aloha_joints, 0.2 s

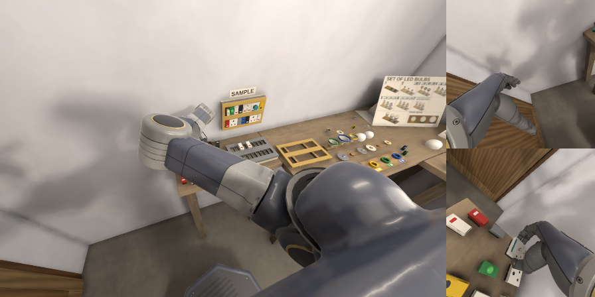R joints -23 97 116 67 -68 -78 -130, 617 -167 73, 24 -7 -97, 26 97 0, 40, tips 15 19 124, 24 74 125, 6 73 126, -10 41 57, -22 41 52. L joints 83 93 -46 114 92 -97 32, 389 323 314, 0 0 -100, -100 0 0, 96, tips 15 12 123, 21 -106 124, 4 -106 125, -13 -107 122, -28 -104 102. Torso joints 522. Base. Head -35 45. Camera 101 -44 586, 58 -41 -70, -57 -82 0
[1.450, 1.630, -0.801, 1.991, 1.601, -1.699, 0.553, 1.00, 0.015, 0.012, 0.123, 0.021, -0.106, 0.124, 0.004, -0.106, 0.125, -0.013, -0.107, 0.122, -0.028, -0.104, 0.102, -0.402, 1.696, 2.018, 1.169, -1.179, -1.362, -2.277, 0.42, 0.015, 0.019, 0.124, 0.024, 0.074, 0.125, 0.006, 0.073, 0.126, -0.010, 0.041, 0.057, -0.022, 0.041, 0.052, 0.522, 0.000, 0.000, 0.000, -0.604, 0.778]

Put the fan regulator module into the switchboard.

[1.448, 1.631, -0.802, 1.991, 1.601, -1.699, 0.555, 1.00, 0.015, 0.012, 0.123, 0.021, -0.106, 0.124, 0.004, -0.106, 0.125, -0.013, -0.107, 0.122, -0.028, -0.104, 0.102, -0.352, 1.722, 1.989, 1.220, -1.204, -1.431, -2.342, 0.26, 0.015, 0.037, 0.120, 0.022, 0.066, 0.123, 0.006, 0.063, 0.123, -0.011, 0.042, 0.056, -0.021, 0.042, 0.051, 0.522, 0.000, 0.000, 0.000, -0.603, 0.778]
